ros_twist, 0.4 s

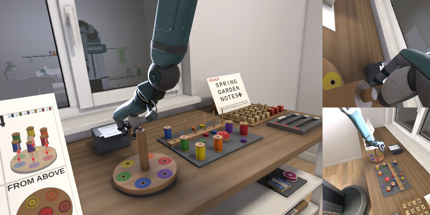R 633 284 97, 32 -13 -94, 68 72 13, 0, tips 15 37 125, 17 55 126, 6 44 72. Base. Camera 97 427 323, 87 -42 -26, -45 -89 -9

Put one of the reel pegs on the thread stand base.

twist: {linear: {x: -0.057, y: 0.060, z: -0.012}, angular: {x: -0.04, y: 0.00, z: 0.16}}
gripper: {position: 0.000}
thumb: {thumb_x: 0.000, thumb_y: 0.000, thumb_z: 0.000}
index: {index_x: 0.000, index_y: 0.000, index_z: 0.000}
middle: {middle_x: 0.000, middle_y: 0.000, middle_z: 0.000}
cmd_vel: {linear: {x: 0.000, y: 0.000}, angular: {z: 0.000}}
